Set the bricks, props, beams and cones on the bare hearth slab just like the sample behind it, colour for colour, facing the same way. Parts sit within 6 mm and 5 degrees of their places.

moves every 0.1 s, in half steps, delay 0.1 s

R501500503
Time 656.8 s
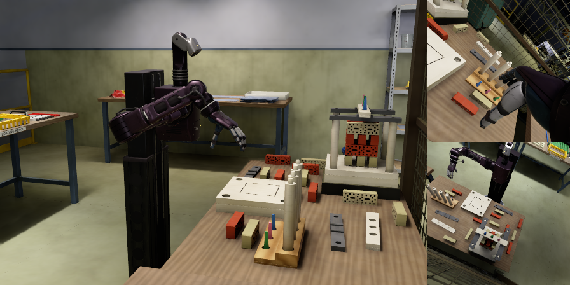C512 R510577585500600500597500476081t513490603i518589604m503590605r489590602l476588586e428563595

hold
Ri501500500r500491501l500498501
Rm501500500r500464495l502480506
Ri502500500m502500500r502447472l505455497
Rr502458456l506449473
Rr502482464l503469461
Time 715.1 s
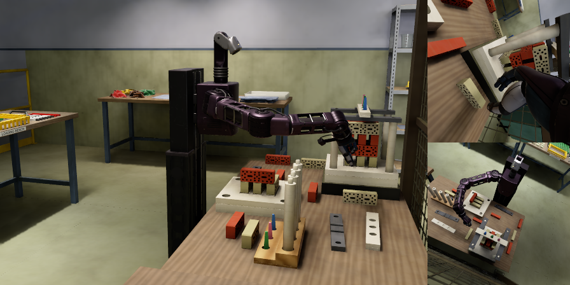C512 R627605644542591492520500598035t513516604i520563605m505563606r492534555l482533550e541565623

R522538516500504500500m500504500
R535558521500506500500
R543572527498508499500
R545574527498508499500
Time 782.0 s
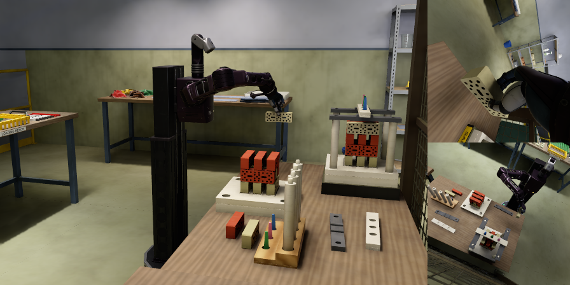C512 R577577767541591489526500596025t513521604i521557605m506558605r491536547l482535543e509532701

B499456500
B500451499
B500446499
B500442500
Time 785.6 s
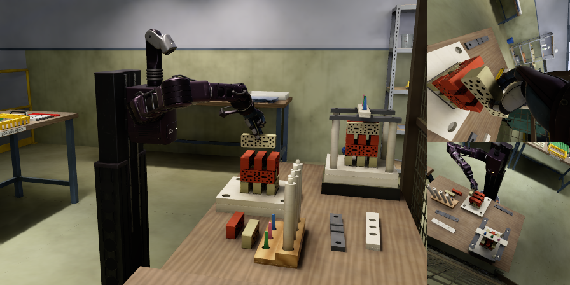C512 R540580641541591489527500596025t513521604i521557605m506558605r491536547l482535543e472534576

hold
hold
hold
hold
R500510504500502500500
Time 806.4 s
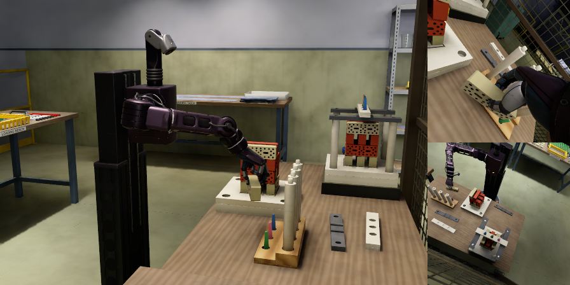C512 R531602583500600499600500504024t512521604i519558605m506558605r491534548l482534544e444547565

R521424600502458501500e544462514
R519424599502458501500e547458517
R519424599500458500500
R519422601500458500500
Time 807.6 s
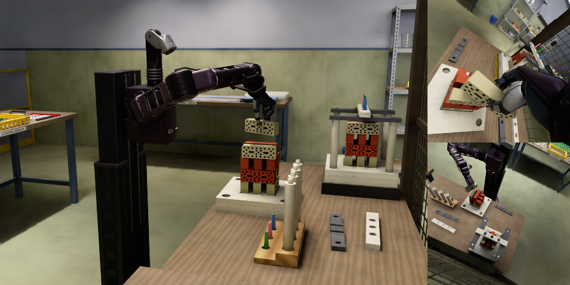C512 R543564639500600499563501578024t512521604i519558605m506558605r492535547l482535543e477528582

R517528594501458498500e567518552
R516546587503460499500
R512560574502466501500
R509564556500476500500
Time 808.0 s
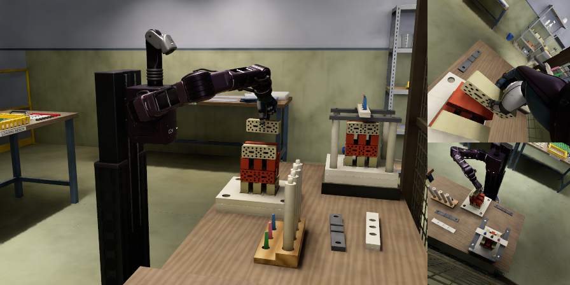C512 R547569657500600500539500592025t512521604i519558605m506558605r492535547l482535543e490531592

R504560532501486498500
R500544515501494498500
hold
R498504504
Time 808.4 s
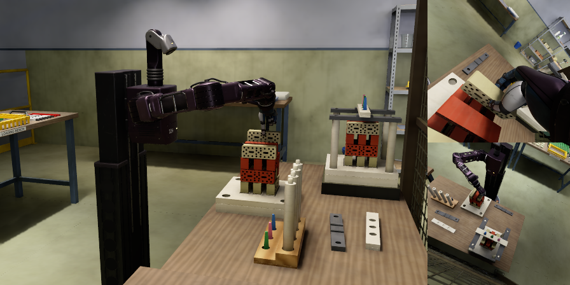C512 R548581664500600500528500596025t512521604i519558605m506558605r492535547l482535543e495539596

hold
hold
hold
R497510503
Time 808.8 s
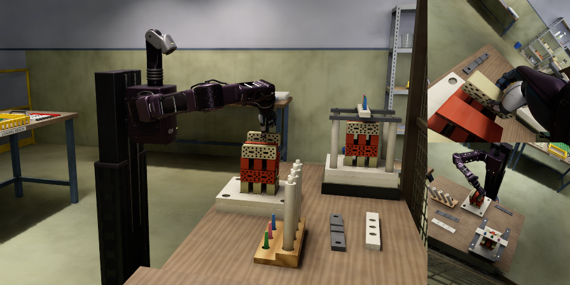C512 R548581664500600500528500596025t512521604i519558605m506558605r492535547l482535543e496539596

R495524502e501506498
R494530504e501508498
R497526503e501508498
R497520503
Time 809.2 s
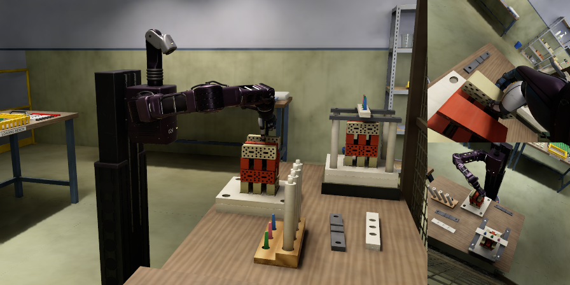C512 R548585664500600500528500596025t512521604i519558605m506558605r492535547l482535543e496540596

R498516504
R498510504
hold
hold
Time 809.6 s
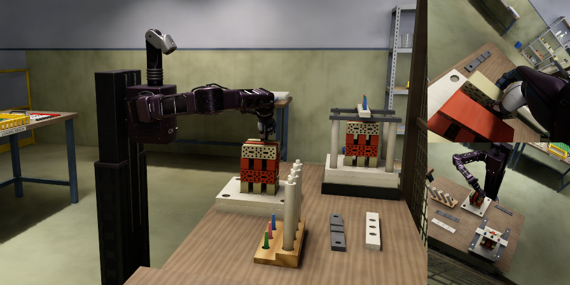C512 R548589664500600500528500596025t512521604i519558605m506558605r492535547l482535543e496542595

Rt501513497i500493499m500494498
Rt501500500i500499500m500499500
Rt500498500i500502500m500502500
R497502501t500496500i499504500m500504500
Ri500504500m500504500
Ri500503500m500503500
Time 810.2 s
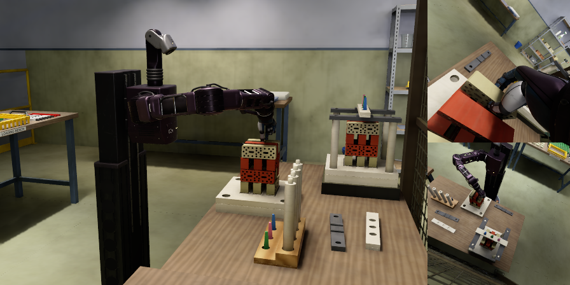C512 R548589664500600500528500596029t513518604i520559605m506559605r492535547l482535543e496542595

Ri500501500m500501500r500500503l500499503
Rr500499503
R500488504r500499506l501498505
R500472504l500500503
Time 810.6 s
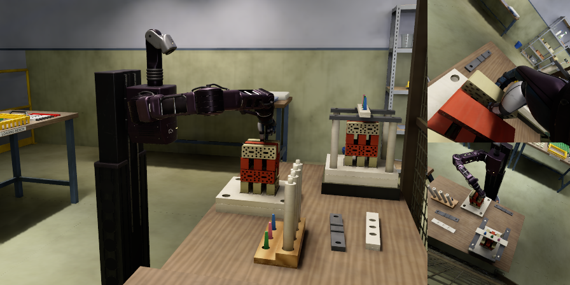C512 R547589664500600500528500596034t512516604i519563605m506563605r492535550l482534545e496542595

R501450503r500500504l500500502
R499434502500504500500l500500501
R501428492500512500500l500500501e486458498
R504436474500522500500e477456488
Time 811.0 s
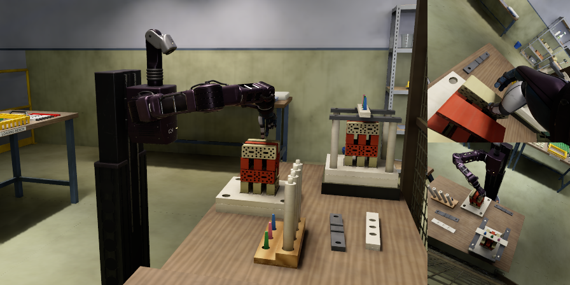C512 R548581664500600500528500596035t512516604i519563605m506563605r492534555l482534548e495539596

R509454452500532500500l500500501
R511476437500538500500
R514494430498540499500
R515502428498540499500
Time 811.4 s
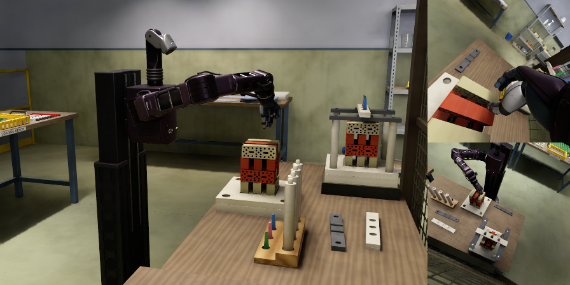C512 R549572656500600501546499589035t512516604i519563605m506563605r492534555l482534549e490532592

R515508428500540500500l501499500
R515510428500540500500
R515508428498540499500l500499501e470490479
R515508428498540499500e471488481
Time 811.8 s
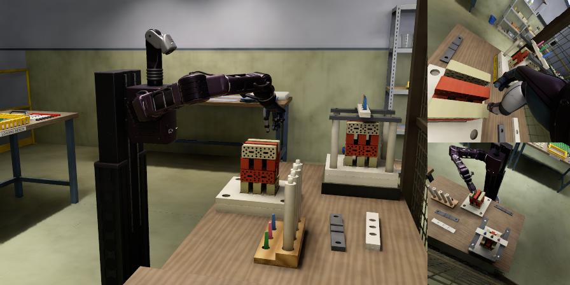C512 R553573641500600501568499573035t512516604i519563605m506563605r492534555l482533550e484532585

R515508428498540499500
R515510428500540500500
R515510428500540500500
R516508426500542500500
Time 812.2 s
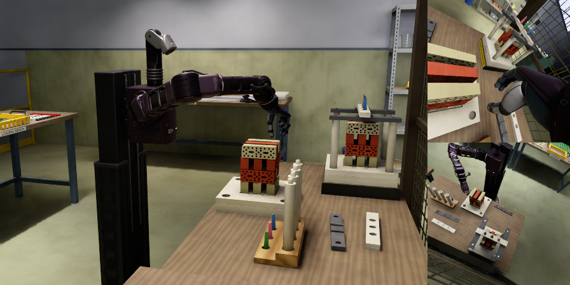C512 R556575627500600500585500552035t512516604i519563605m506563605r492534555l482532550e478530582

R516508426498542499500
R515508428498540499500e487494495
R515510428498540499500
R515510428498540499500
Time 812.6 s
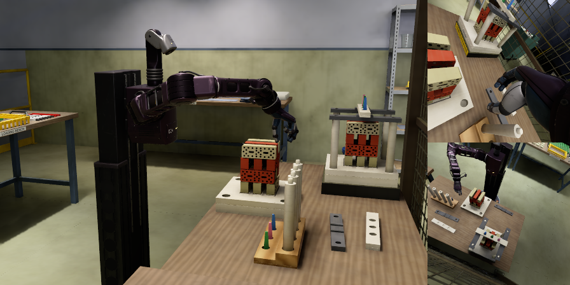C512 R559577612500600500596500527035t512516604i519563605m506563605r492534555l482532550e475530580

R515508428500540500500
R515510428500540500500
R515508428500540500500
R514508430497540501500e507498505
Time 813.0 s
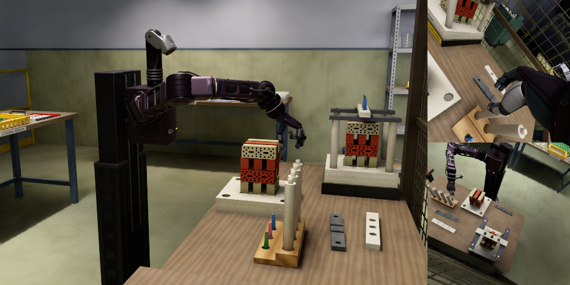C512 R562579598500600501600500500035t512516604i519563605m506563605r492534555l482532550e474531579

R514506436497536501500e508494508
R512504451498530499500
R507504468498520499500
R502502486
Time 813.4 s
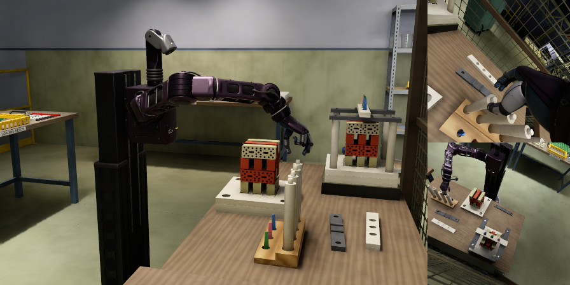C512 R565581585500600500597500476035t512516604i519563605m506563605r492534555l482532550e476530580

hold
hold
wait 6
R497498503
hold
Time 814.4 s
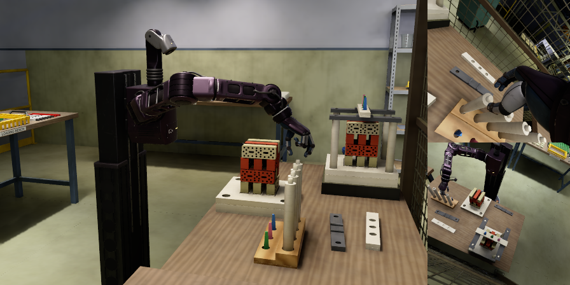C512 R566581583500600500596500472035t512516604i519563605m506563605r492534555l482532550e477531581

hold
R498498504
Rt500495500i501506500m500506500
Rt500494500
hold
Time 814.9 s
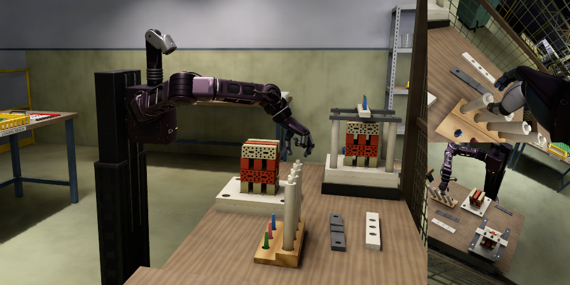C512 R565581583500600500596500472037t512515605i520564606m506564605r492534555l482532550e476531580

Ri500502500
R499502502
R499518502
R499536502
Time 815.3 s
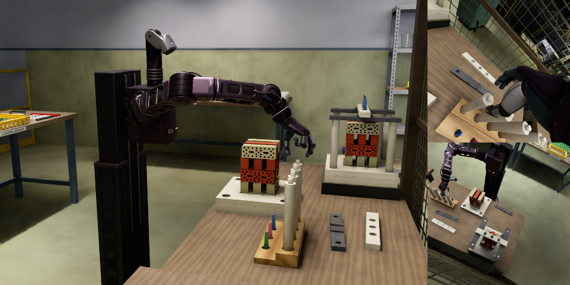C512 R566581583500600500596500472046t512510604i520569606m506569605r492534555l482532550e476531580

R497556503
R497564503
R497566503
R497562501
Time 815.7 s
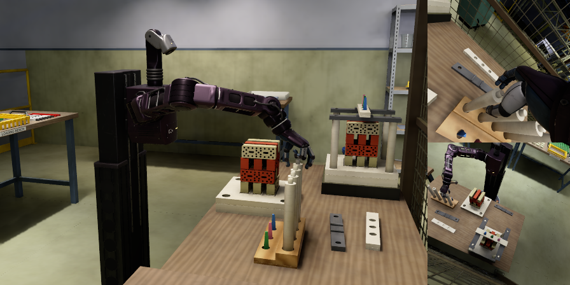C512 R565592583499600500596500472046t512510605i520569606m506569605r492534555l482532550e477535580

R497550501
R498534504
R498518504
hold
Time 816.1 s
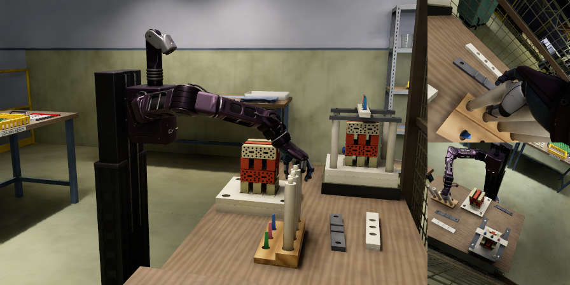C512 R565601583500600500596500472046t512510605i520569606m506569605r492534555l482532550e478539579

hold
hold
Rt500506500i500495500m500495500
hold
Ri500495500m500495500
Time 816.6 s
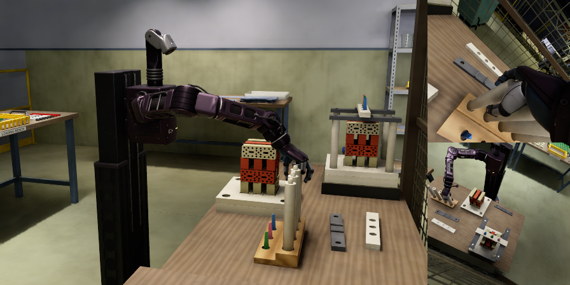C512 R565602583500600500596500472044t512511605i520568606m506568605r492534555l482532550e478540579

Rt500504500i500494500m500495500
Rt500504500i500494500m500495500
Rt500504500i500494500m500495500
Rt500504500i500494500m500495500
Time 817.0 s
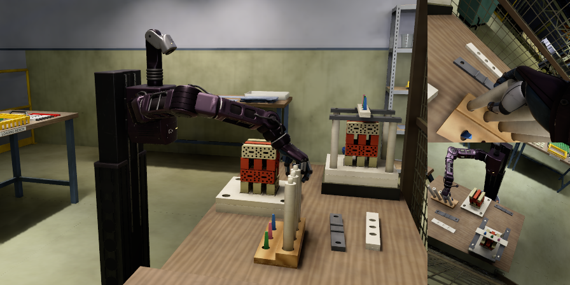C512 R565602583500600500596500472029t512518605i520559606m506560605r492534555l482532550e478540579

Rt500504500i500494500m500494500
Rt500503499i500498499m500498499
Rt501510497i499496498m499496498r500500499l501501498
Rt502517495i498493497m499494497r500500497
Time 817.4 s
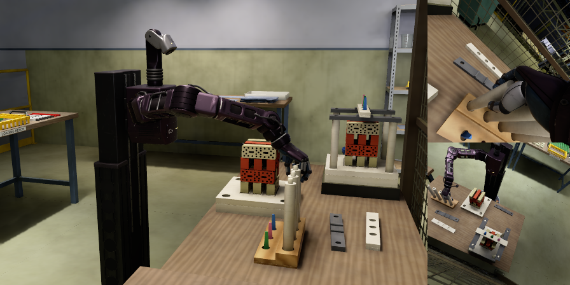C512 R565602583500600500596500472025t513519605i520556606m506557606r492534555l482532550e478540579

Rt502519495i498491498m499492497l501500498
R499494502t501512497i499494498m500495498l501500498
R498476504r500500498
R498454504t500511497r500500498l500500498
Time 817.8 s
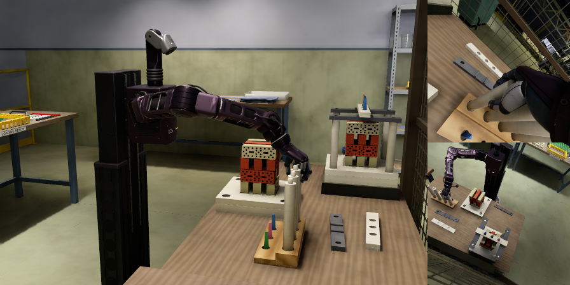C512 R565602583499600500596500472024t513520604i520556605m505557605r492534552l483533548e478540579

R498430504t500513497i499492499m500494498r500500498l500500498
R498422510t500515496i499492498m500493497r500500498l500500498
R502428536500494500500t501517496i499491498m500492497r500500498l500500498
R505444565500488500500r500500498e510468517
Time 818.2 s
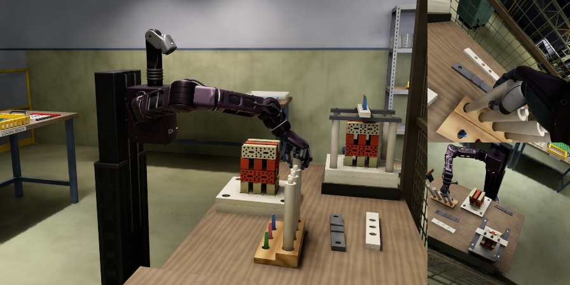C512 R565592583500600500596500472024t512520604i520556605m505557605r492534550l482533545e477536579

R510462591500484500500r500501498l500501499e519472523
R511470604500484500500t502517495l500501499e523474527
R511480615500482500500e530480532
R509486619500480500500e535482536
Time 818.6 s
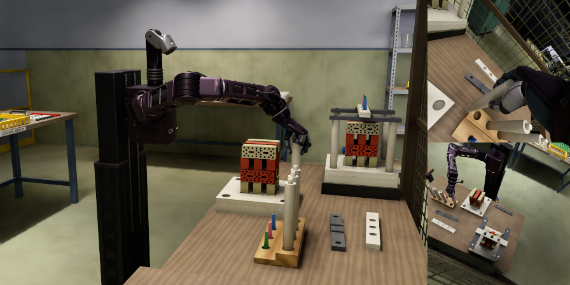C512 R567583601500600500598500482023t512521604i520556605m506557605r492535548l482534544e480531583

R510490621500480500500r499501499l500501499e538486540
R511488619500480500500e538486544
R512490622500480500500e540488549
R512490622500480500500e540490554
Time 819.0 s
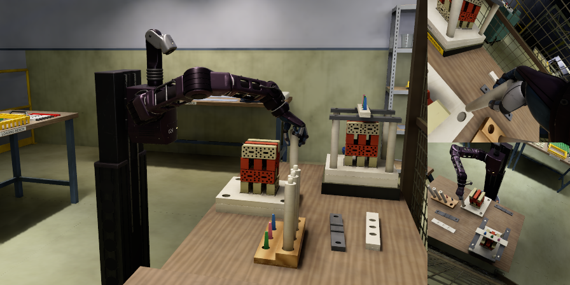C512 R570581623499600499600501496023t512521604i520556605m506557605r491536547l482535543e487527591

R512490622501480498500e542492556
R510490621501480498500e540494560
R510492621500480500500e540498564
R510494617500480500500e540502566
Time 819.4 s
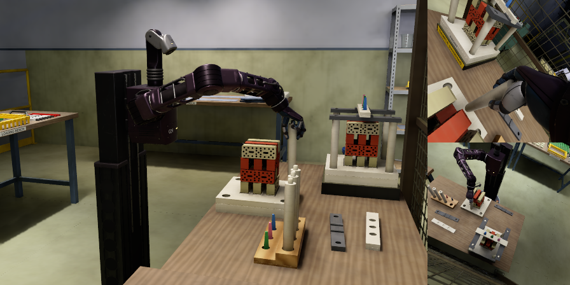C512 R572580647500600499600500509023t512521604i520556605m506557605r491536547l482535543e495526602

R509500608500482500500e535506562
R508506594501484498500e532510559
R504516573503488499500e525514545
R503522555503490499500e518516534
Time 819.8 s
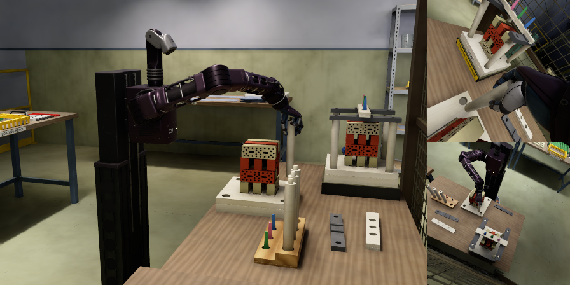C512 R574581666500600499598500521023t512521604i520556605m506557605r491536547l482535543e502526614

R501524533
R499524517
R500516506
R499508502
